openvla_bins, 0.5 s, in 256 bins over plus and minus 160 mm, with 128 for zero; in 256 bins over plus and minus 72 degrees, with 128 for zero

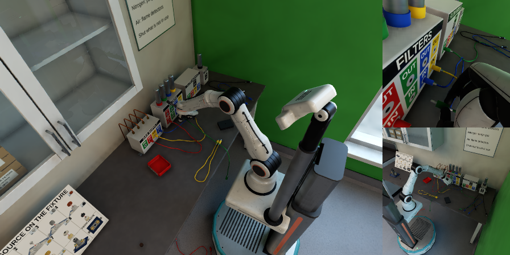R -62 -59 1645, -27 59 76, 52 -58 63, 0, tips 26 54 154, 26 81 156, 9 65 89, -14 61 79, -31 60 72. Base. Camera 2049, -7 -67 -73

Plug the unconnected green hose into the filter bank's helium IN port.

110 125 143 128 128 128 0 128 129 127 128 127 127 128 128 128 128 128 128 128 128 128 127 128 128
